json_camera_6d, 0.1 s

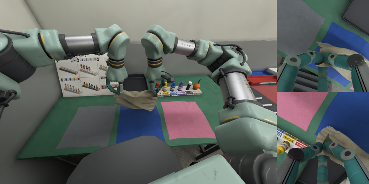R 89 -8 484, 14 71 69, -99 14 5, 0, tips 0 -8 148, 7 4 149, -7 4 149. L -109 -1 474, -14 73 67, 44 -56 70, 0, tips 0 8 143, 5 -3 142, -8 -5 142. Base. Head -17 43. Camera 503, 0 -73 -69
{"right": {"position": [0.089, -0.008, 0.484], "rotation": [0.061, 0.685, -0.726, -0.988, 0.143, 0.052], "gripper": 0.000, "thumb": [0.000, -0.008, 0.148], "index": [0.007, 0.004, 0.149], "middle": [-0.007, 0.004, 0.149]}, "left": {"position": [-0.109, -0.001, 0.474], "rotation": [-0.889, -0.391, 0.237, 0.435, -0.564, 0.701], "gripper": 0.000, "thumb": [0.000, 0.008, 0.143], "index": [0.005, -0.003, 0.142], "middle": [-0.008, -0.005, 0.142]}, "base": [0.000, 0.000, 0.000], "head": [-0.300, 0.750]}

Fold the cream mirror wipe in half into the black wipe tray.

{"right": {"position": [0.089, -0.032, 0.479], "rotation": [0.062, 0.686, -0.725, -0.988, 0.144, 0.052], "gripper": 0.044, "thumb": [0.000, 0.023, 0.127], "index": [-0.029, -0.017, 0.115], "middle": [0.029, -0.017, 0.115]}, "left": {"position": [-0.110, -0.024, 0.468], "rotation": [-0.888, -0.393, 0.238, 0.437, -0.563, 0.701], "gripper": 0.013, "thumb": [0.000, -0.010, 0.131], "index": [-0.016, 0.009, 0.124], "middle": [0.014, 0.008, 0.124]}, "base": [0.000, 0.000, 0.000], "head": [-0.302, 0.750]}
